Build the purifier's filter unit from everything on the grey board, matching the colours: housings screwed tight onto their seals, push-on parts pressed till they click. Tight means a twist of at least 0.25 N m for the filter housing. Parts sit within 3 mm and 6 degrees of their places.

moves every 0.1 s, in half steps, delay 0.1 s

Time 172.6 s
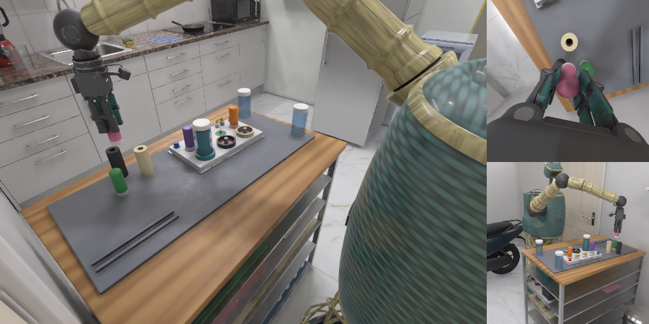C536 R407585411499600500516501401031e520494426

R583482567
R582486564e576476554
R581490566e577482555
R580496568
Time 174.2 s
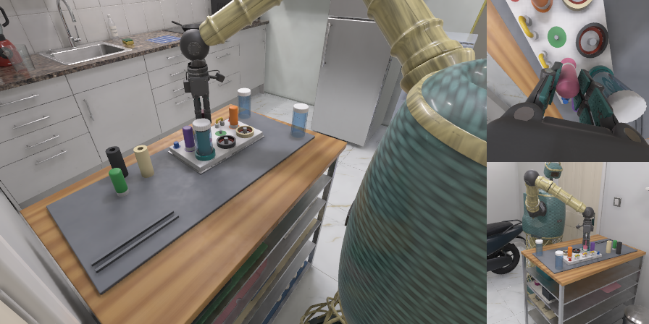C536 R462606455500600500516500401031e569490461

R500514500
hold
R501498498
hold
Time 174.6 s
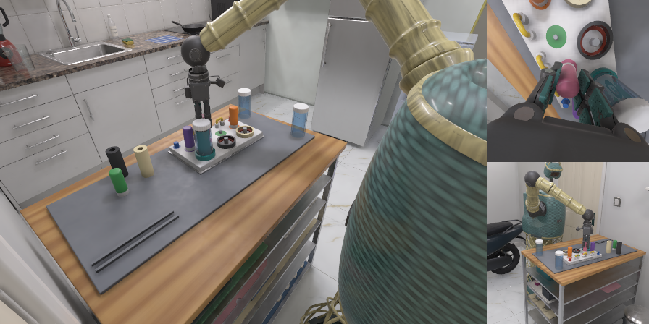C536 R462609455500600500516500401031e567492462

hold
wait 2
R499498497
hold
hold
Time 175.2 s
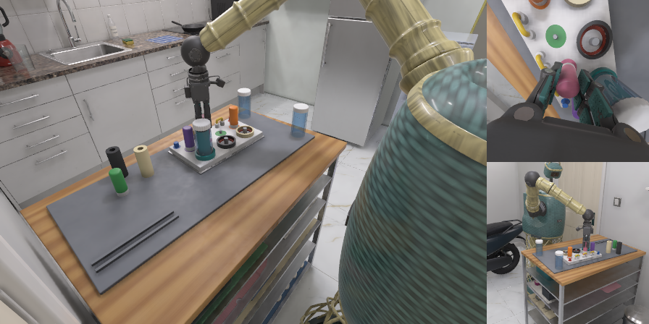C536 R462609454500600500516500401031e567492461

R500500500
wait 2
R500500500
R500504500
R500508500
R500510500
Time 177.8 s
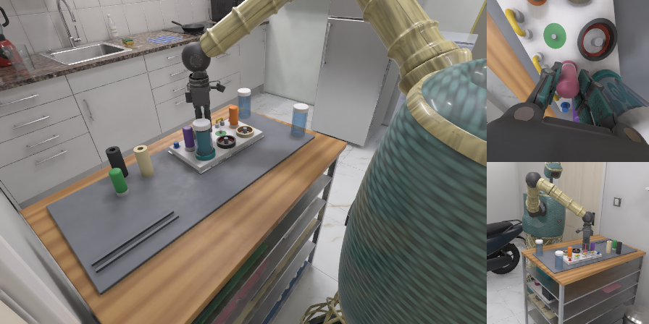C536 R462613455500600500516500401031e565493462

R501500498500500500511
hold
hold
hold
R498498499
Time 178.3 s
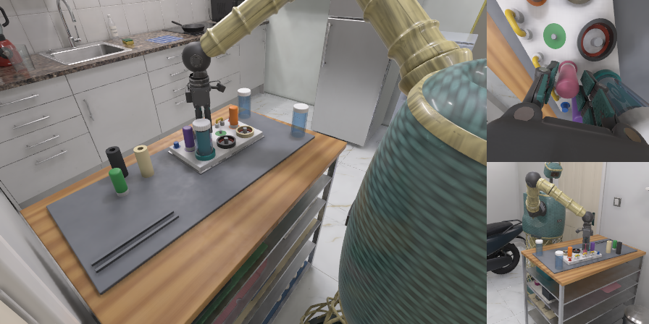C536 R462613455500600500516500401042e565493462

R500484500
R500468500
R501444498
R498424495e525476490
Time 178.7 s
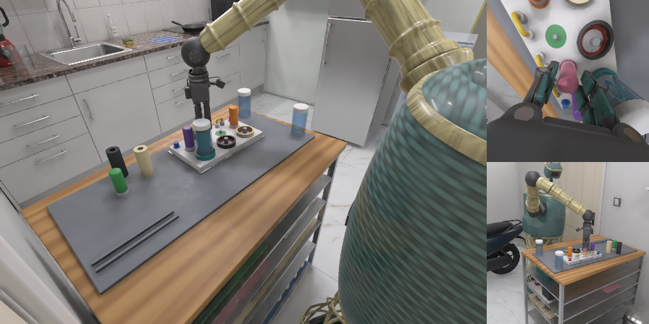C536 R462608455500600500516500401042e566492461

R485414481e513474484
R470418467e493472474
R453434447e471474465
R442452432500500500508e453482460
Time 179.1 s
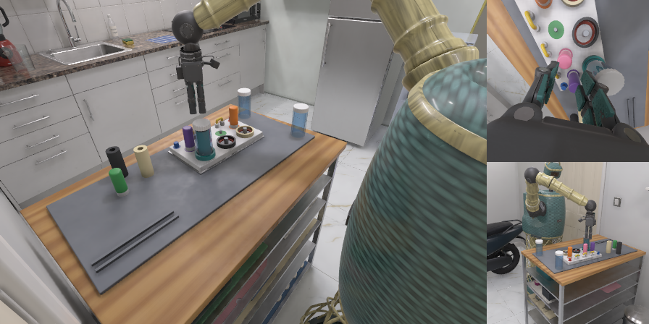C536 R457590450500600500516500401042e569486457

R436468427e441488457
R434482426e435492456
R432490423500500500500e431498456
R432498423e431504456
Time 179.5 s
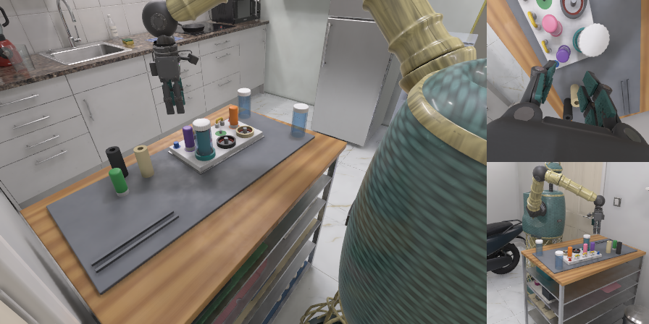C536 R445584436500600500516500401050e557482448

R432504423e431508454
R433508421e431512454
R433514423e431516454
R434520426e432520452
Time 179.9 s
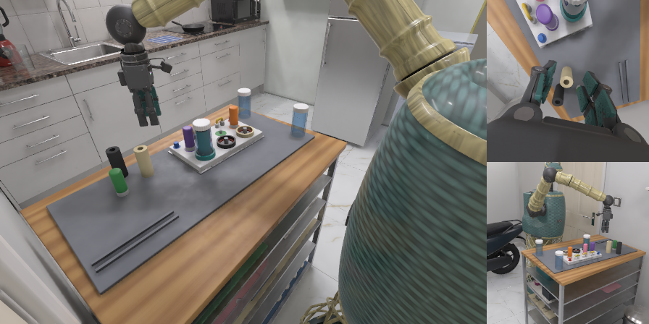C536 R428585417500600500516500401050e541484438

R435528424e431524451
R436534427e432528452
R439542431e433534455
R446550439e439538458
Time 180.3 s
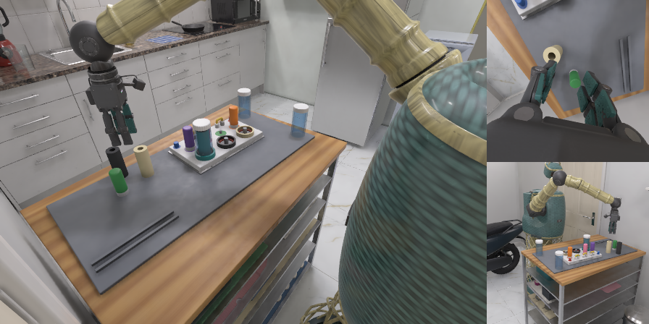C536 R414592401501600500516500401050e525489427

R461558453e451536468
R474558471e464532482
R488544489e480522494
R497530496e490514502
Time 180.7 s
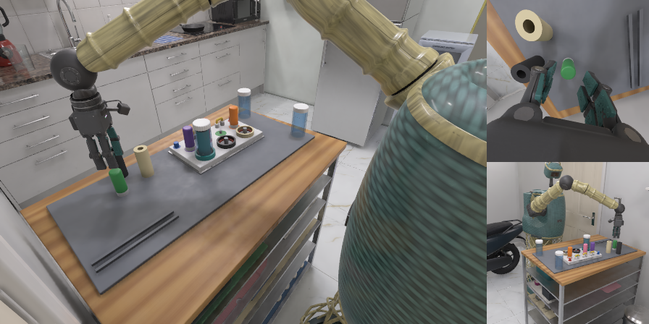C536 R406604392501600500516500401050e514497420

R500512500
R502502501
R502500501
hold
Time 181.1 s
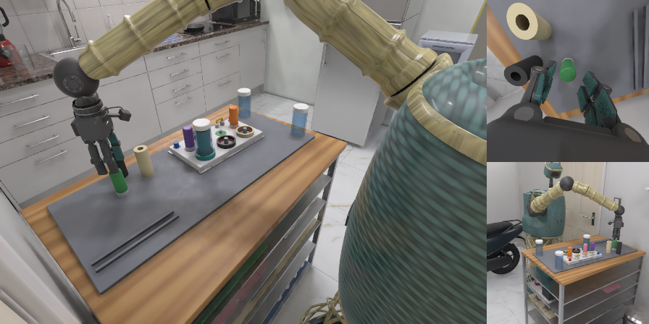C536 R406606392500600500516500401050e513499420

hold
R500508500
R500516500
R500530500
R500540500
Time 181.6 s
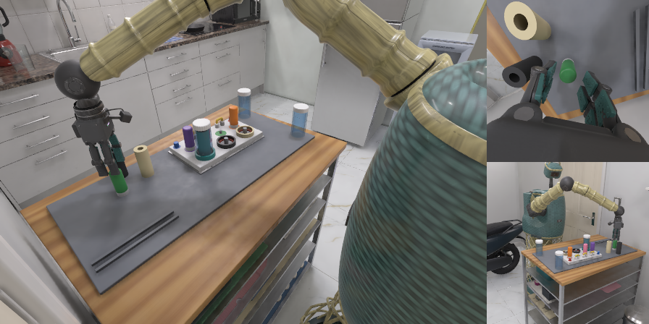C536 R406608392500600500516500401050e512500420

R500544500
R500540500
R501530498
R501520498
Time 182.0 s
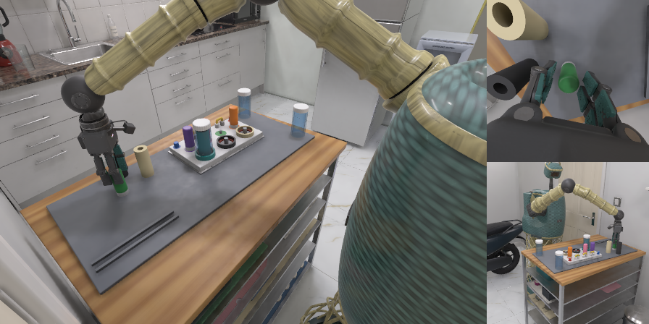C536 R406617392500600500516500401050e510504420

hold
hold
R500500500500500500474
hold
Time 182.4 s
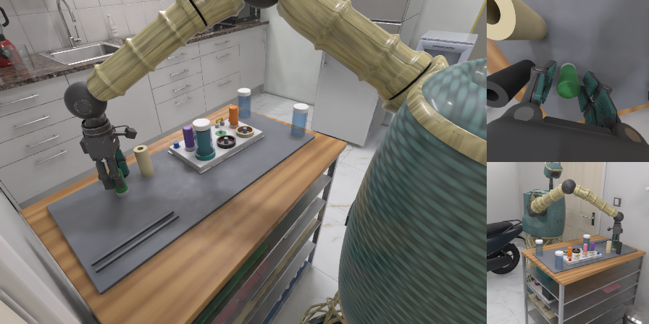C536 R406620392500600500516500401050e509505420

hold
hold
R501498498
hold
R500498500500500500492
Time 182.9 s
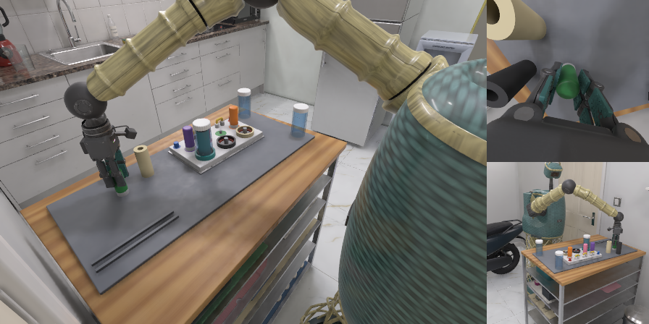C536 R406620392500600500516500401031e509505420

hold
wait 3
R501484498
R501466498e510488503
R500438500e518476505
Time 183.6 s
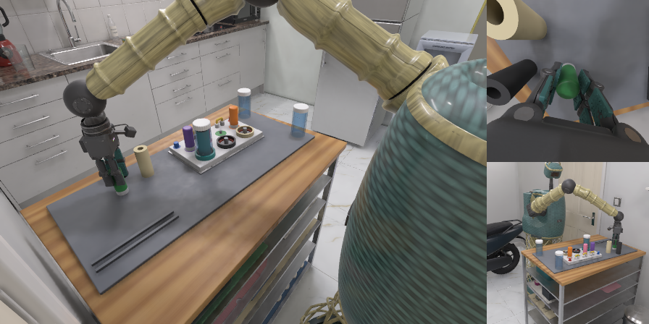C536 R406617392500600500516500401031e509504419

R502418501e524466501
R512402513e536454505
R523400525e546452515
R540412545e557452529
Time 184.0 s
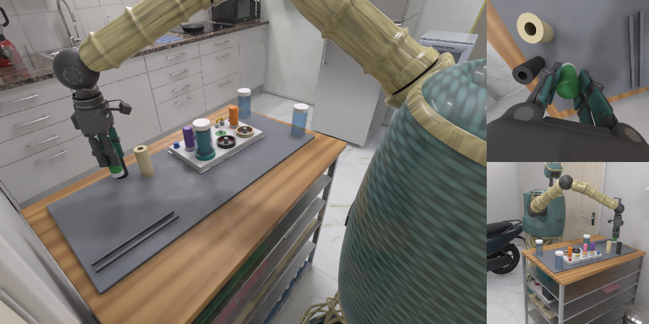C536 R408599394500600500516500401031e515497420

R554430561e567456541
R563446570e571462550
R569456576e575468552
R572464579e577474552
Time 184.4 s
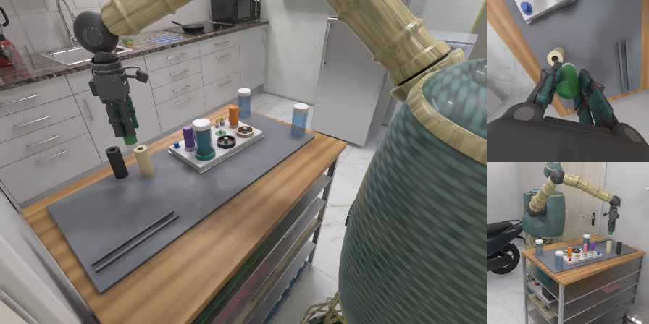C536 R420585407499600500516500401031e529487428

R571472581e576480550
R573480582e576484550
R573484582e577488551
R575490583e577492548
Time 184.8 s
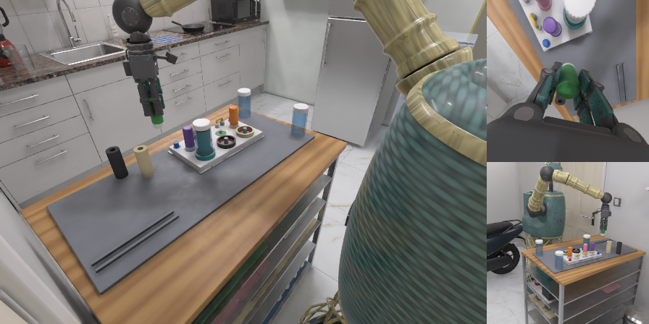C536 R433580422499600500516500401031e546482440

R574494585e576496545
R575502583e575502547
R575506583e574504544
R573514582e570510543
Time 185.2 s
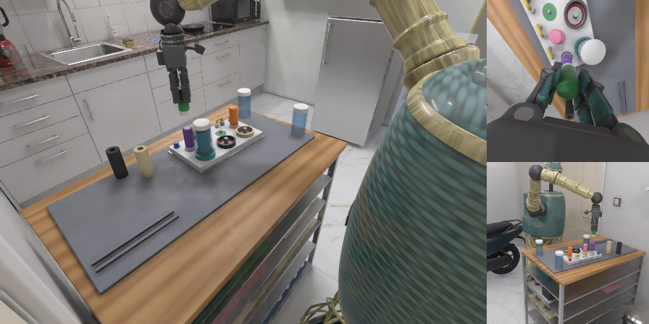C536 R452579443499600500516500401031e564481450

R571522581e569514542
R568532577e562520541
R564546573e556524540
R551566558e536528534
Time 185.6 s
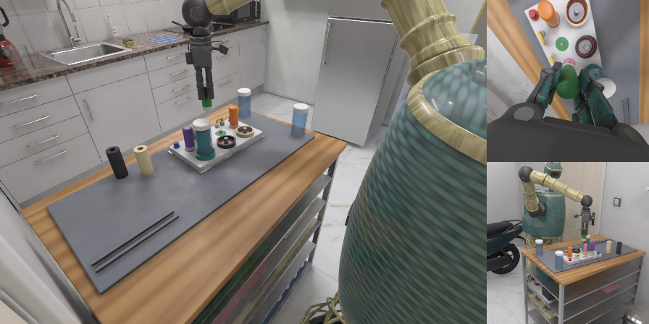C536 R467585460500600500516500401031e579484460

R537582541e515532528
R520586522e495530522
R505578507e481526515
R500556500e480518508
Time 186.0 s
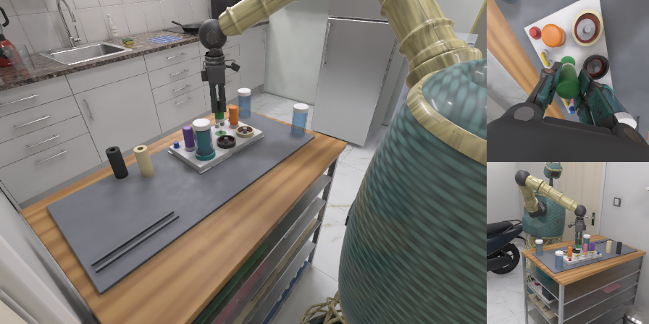C536 R474602468500600500516500401031e583491466

R499534497e488512505
R499514497
R501504498
hold
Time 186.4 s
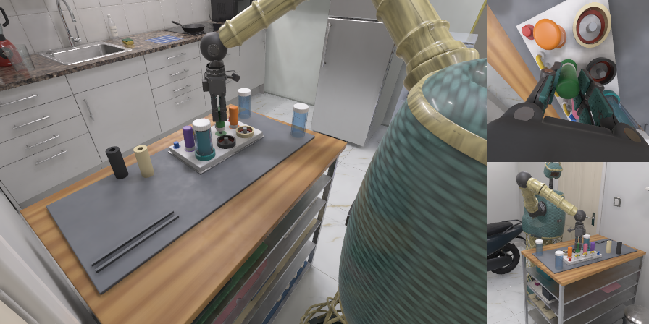C536 R474609468500600500516500401031e580494468

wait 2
R498500499
R499502497
R499506497
R501508498
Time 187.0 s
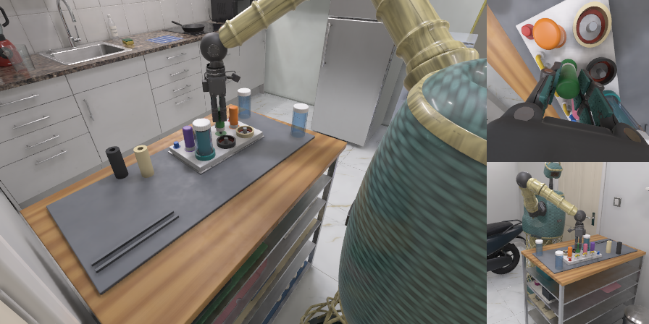C536 R474609468500600500516500401031e580494468

R500510500
R500510500
R498510499
R499512497
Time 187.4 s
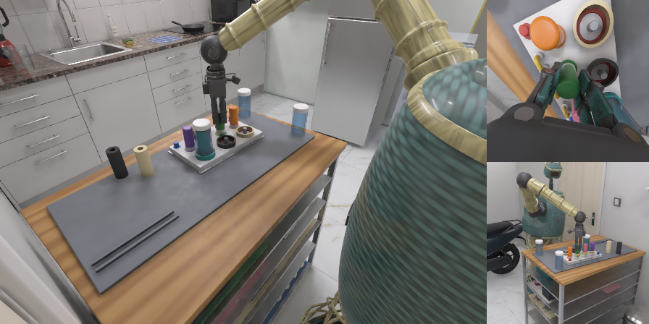C536 R474611468500600500516500401031e579495468

R498516499
R500518500
R500520500
R500524500
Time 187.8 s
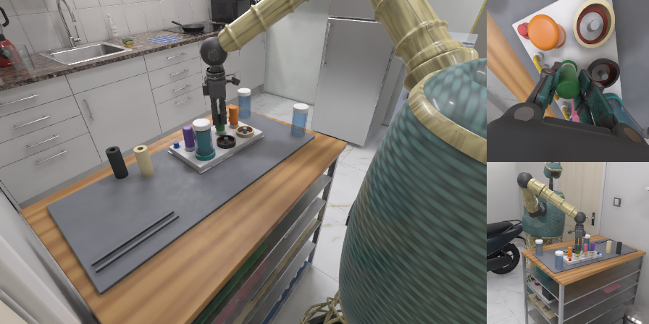C536 R474612468500600500516500401031e579495468

R500528500
R500526500
R498500499
hold
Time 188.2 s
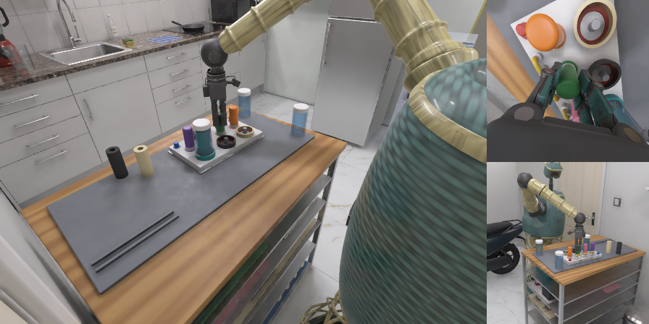C536 R474613468500600500516500401031e578495468

hold
hold
hold
hold
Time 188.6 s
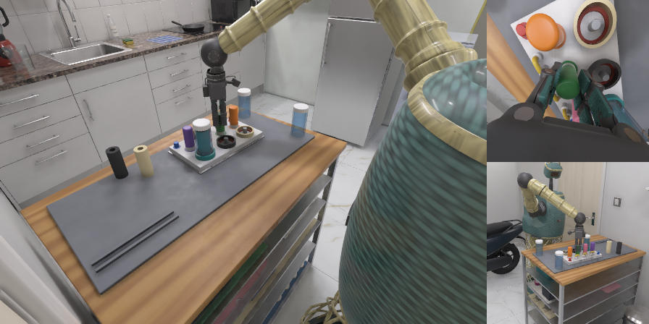C536 R474613468500600500516500401031e578495468

R501498498
R501494498
hold
hold
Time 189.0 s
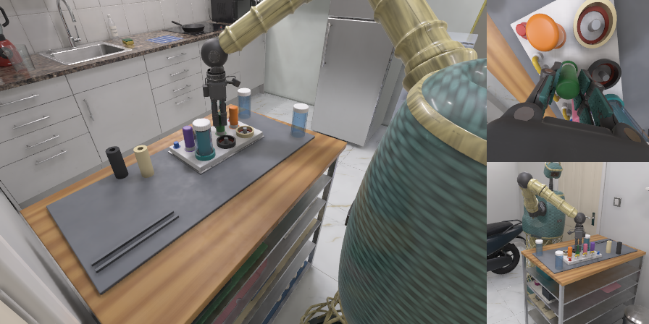C536 R474613468500600500516500401031e579495468

R498496499
R498500499500500500511
hold
hold
hold
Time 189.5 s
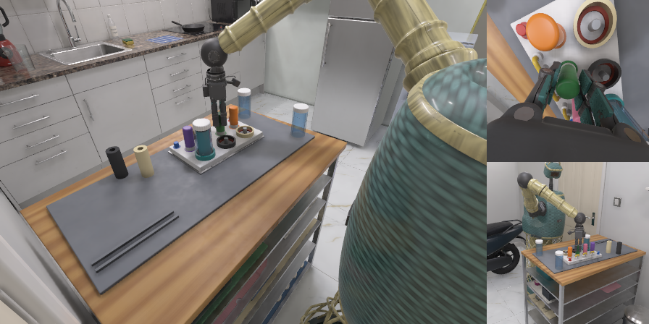C536 R474613468500600500516500401041e578495468

R501498498
R501484498
R499466497
R496448495e513484493
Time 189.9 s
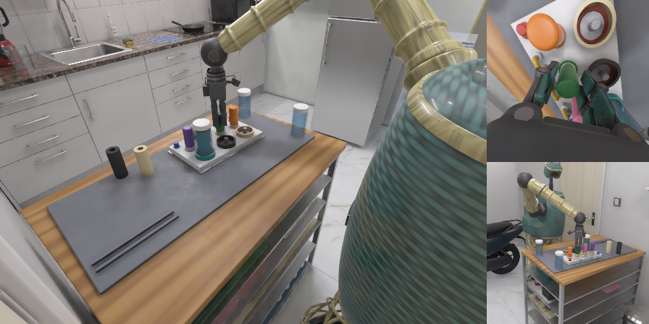C536 R474612468500600500516500401042e579494467

R486438488e508482488
R464442473e481480479
R439446456e455480470
R423458445e437484466
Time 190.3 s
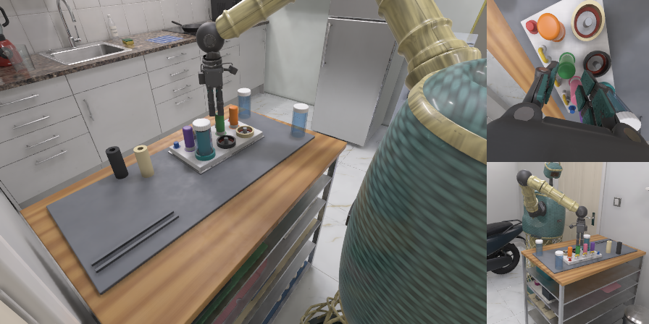C536 R472602466500600500516500401042e579490465

R418470440500500500516e427490463
R419480439e424496464
R417484438e422500463
R416488439500500500500e423506461
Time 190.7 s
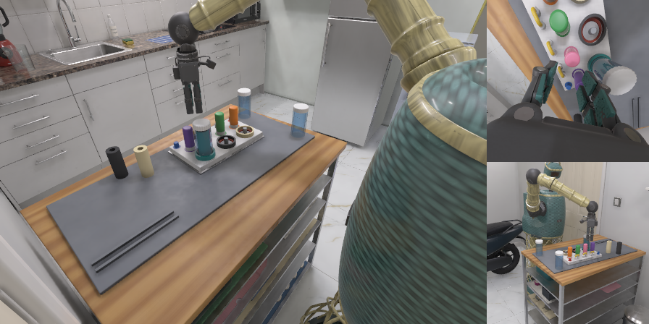C536 R453593453500600500515500401056e564488457

R416492439e423510461
R415496439e422512458
R416500439e423514457
R417502438e424520455
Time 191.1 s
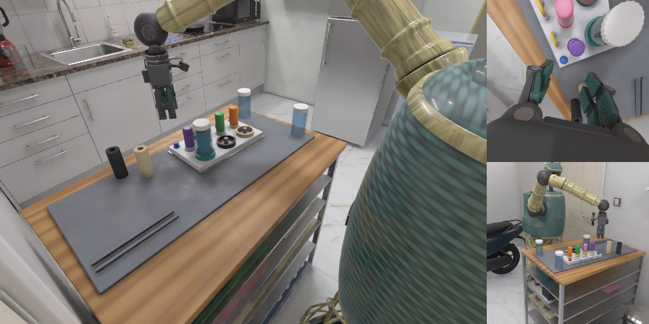C536 R435591440501600500515500401058e546489448

R415504439e425524453
R415508439e423528452
R418512440e426532451
R420518441e429538450
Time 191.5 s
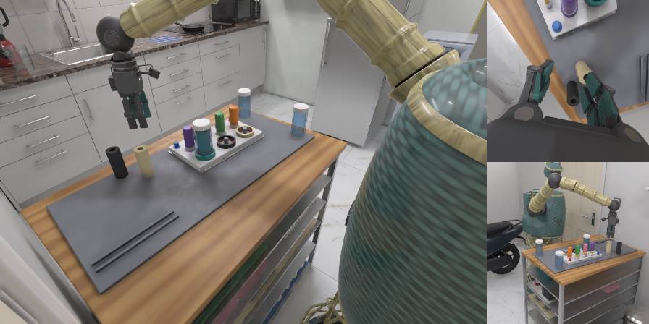C536 R416592426501600500515500401058e529495437

R423524443e431542451
R439530456
R456536468
R478534486
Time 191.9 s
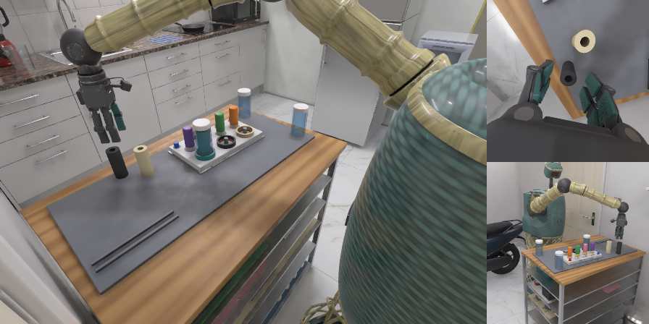C536 R400597414501600500515500401058e514504427

R493526496
R502514501
hold
hold
